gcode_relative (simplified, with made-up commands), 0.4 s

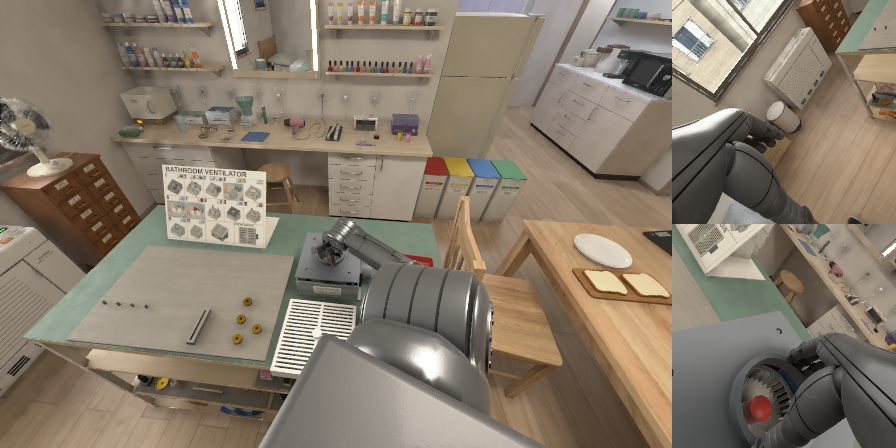R 370 -564 121, 1 0 -100, 69 -72 0, 81, tips 12 -12 103, 18 89 104, 3 89 105, -10 87 102, -23 84 88. L 384 414 421, 0 0 -100, -100 0 0, 81, tips 13 10 103, 18 -89 104, 3 -90 105, -11 -90 102, -24 -88 86. Base. Head -62 42. Camera 90 -74 757, 34 -66 -67, -89 -46 0

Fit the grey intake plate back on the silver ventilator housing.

T1 G91 G1 X0.1 Y0.3 Z-2.0 A0.0 B0.0 C0.0 S72.9
T1 M100 (thumb) 0.6 -1.0 0.1
T1 M100 (index) -1.1 0.3 0.2
T1 M100 (ring) 0.0 -1.3 0.9
